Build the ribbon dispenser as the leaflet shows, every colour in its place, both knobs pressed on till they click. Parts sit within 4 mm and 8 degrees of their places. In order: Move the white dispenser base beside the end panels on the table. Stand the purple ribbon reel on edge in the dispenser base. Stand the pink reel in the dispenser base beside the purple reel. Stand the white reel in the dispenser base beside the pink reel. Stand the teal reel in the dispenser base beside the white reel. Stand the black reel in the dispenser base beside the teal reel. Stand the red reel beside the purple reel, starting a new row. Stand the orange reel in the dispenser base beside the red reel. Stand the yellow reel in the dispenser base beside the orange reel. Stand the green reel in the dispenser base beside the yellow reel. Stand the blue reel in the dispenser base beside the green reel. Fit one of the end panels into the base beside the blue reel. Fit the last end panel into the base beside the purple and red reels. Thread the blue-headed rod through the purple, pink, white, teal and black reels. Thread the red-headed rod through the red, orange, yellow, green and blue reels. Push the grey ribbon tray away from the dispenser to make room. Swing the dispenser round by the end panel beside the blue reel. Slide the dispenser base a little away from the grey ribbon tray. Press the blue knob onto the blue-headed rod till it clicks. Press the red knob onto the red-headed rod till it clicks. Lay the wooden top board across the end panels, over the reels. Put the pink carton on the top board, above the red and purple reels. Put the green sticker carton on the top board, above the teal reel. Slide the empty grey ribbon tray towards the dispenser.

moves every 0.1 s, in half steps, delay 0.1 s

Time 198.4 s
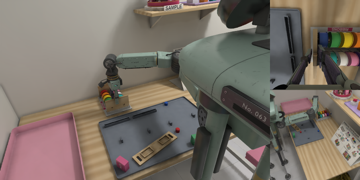C530 R462639470499600500460500592023e552579458

hold
hold
hold
R502492500
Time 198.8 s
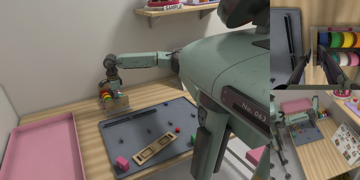C530 R462639470500600500460500592025e552579458

R502480500
R500456500
R500440498502500500474
R506440488510500504500
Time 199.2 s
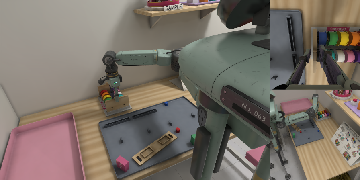C530 R462632470500600500460500592027e552577458

R512456476518500506500
R518492466524500510500
R521530462524500510500
R518568468520500510500
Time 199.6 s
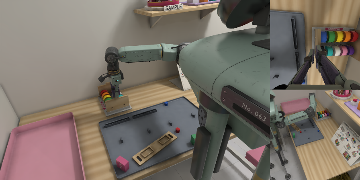C530 R465627465494599514461485591000e558570456

R512592476516500506500
R508596488510500504500
R502588498506500502500
R498560506502500502500
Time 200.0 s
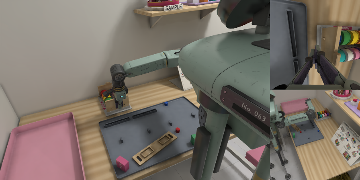C530 R468645461490596524462474588000e563573458

R496534508
R498514508
hold
R500500500502500500500
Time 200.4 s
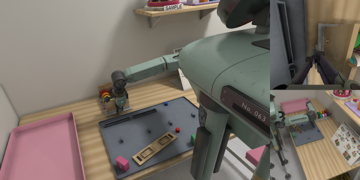C530 R467652462489596525462473588000e562578459

hold
hold
hold
R500502504
R498504508
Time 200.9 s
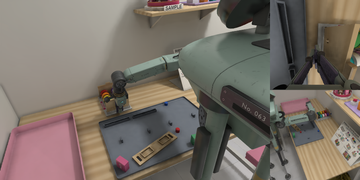C530 R467652462489596526462472588000e562577459

R496506514
R494506518
R492504518
R492502518
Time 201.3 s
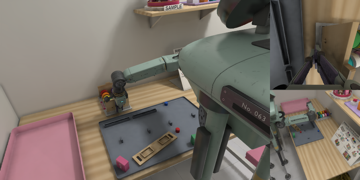C530 R466652465489596526462472588000e561578459

R490500520
R488500526
R486500532
R486500534
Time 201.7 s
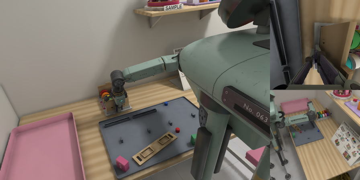C530 R465653466490597524461474589000e560579459

R486500534504500504500
R488500534
hold
hold
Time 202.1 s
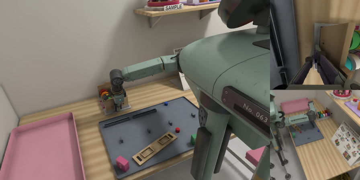C530 R464653469490597523462475589000e559580459

hold
hold
hold
hold
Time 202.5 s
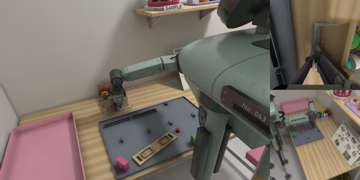C530 R463653470490597524462474589000e559580459

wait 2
R498498512
R496498514
R494498520
R494498524
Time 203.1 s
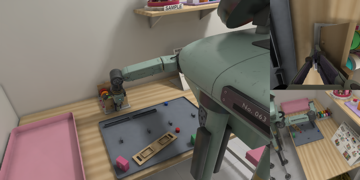C530 R463653470490597524462474589000e559580459

R492500524
R496500516
R496500514
hold
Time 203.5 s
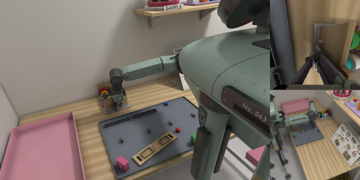C530 R463653472490597524462474589000e558580459

hold
R496500516
hold
R496500518504500502500
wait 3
R496500516
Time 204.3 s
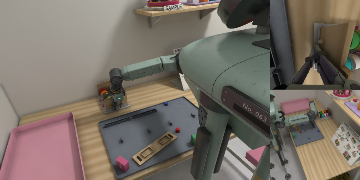C530 R462653472490597524462474589000e558580459

hold
R496500514
R498498510
R502496502
R506486490
R510470478
R512450476
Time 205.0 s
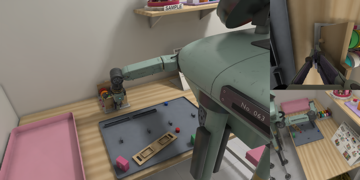C530 R464650470489596525462472588000e560578459

R512432482500502498538
R516418492500508496500
R522412498498514496500
R536430504498522494500
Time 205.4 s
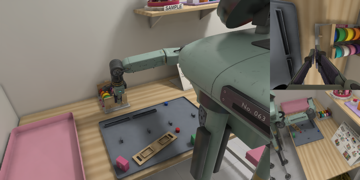C530 R466636468491596526465473589006e562571457

R546452509496528490500
R552480511496534488500
R558496513494538488500
R560506515494538488500
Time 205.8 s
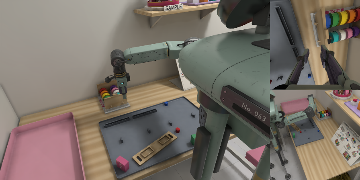C530 R476627469502597524483476596038e565564455

R560508513494538490500
R558510511494538490500
R558510511492538490500e520506502
R558512511492538490500
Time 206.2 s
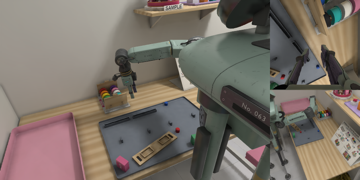C530 R489629472515597517509481598038e569563455

R560512513492540490500
R556510511490538492500
R556510511490538494500
R556512511490538494500
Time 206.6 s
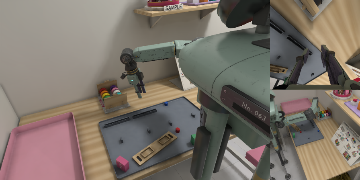C530 R501631475524597505535486593038e574564455

R556512511490538494500
R556510509490538494500
R556510511490538494500
R556510511488538496500
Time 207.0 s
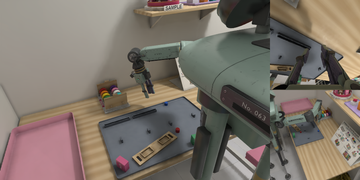C530 R513634477528596491560490580038e581566455

R554510511488536498500
R556510511488538498500
R554510511488538498500
R554510511490538500500
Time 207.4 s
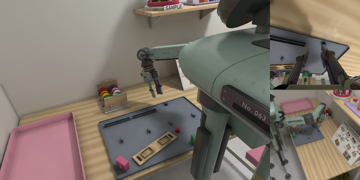C530 R525636479525594475579495561038e589568454

R552512509490538500500
R548516507490534500500
R540518507492528500500
R526518504494518500500
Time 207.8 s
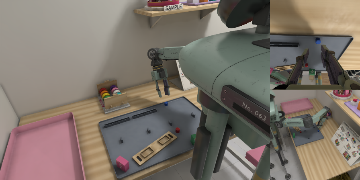C530 R535639481516591463592499538038e597571452

R514516500498510500500
R506510498
R502504500500500500500
hold
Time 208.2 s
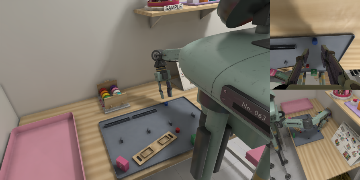C530 R538641481514591460595500532038e601573451

hold
hold
R500506498
R500516498
R500528496
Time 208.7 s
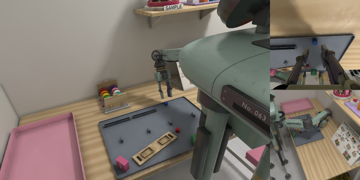C530 R538642481514591460595500532038e601573451

R500536494
R502538494
R502536494
R500526496
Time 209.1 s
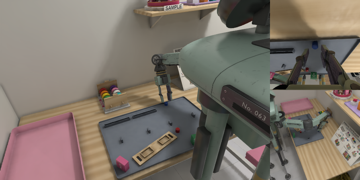C530 R538649480514591460595500532038e601577452

R500516496
hold
hold
R500500500500502500472
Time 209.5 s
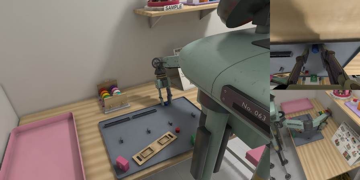C530 R538653479514591460595500532038e601579452

hold
hold
hold
hold
